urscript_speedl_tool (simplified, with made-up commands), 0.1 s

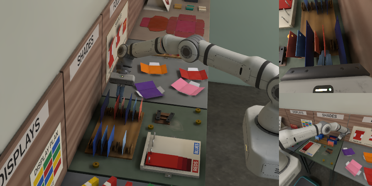R -42 1007 1631, -11 80 -59, -99 -2 17, 2. Base. Camera 1067, 3 51 86, 100 -5 0

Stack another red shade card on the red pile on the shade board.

speedl(in_tool([0.024, 0.000, -0.032, 0.00, 0.00, 0.00]), a=5)
rq_move(255)
set_base([0.000, 0.000, 0.00])
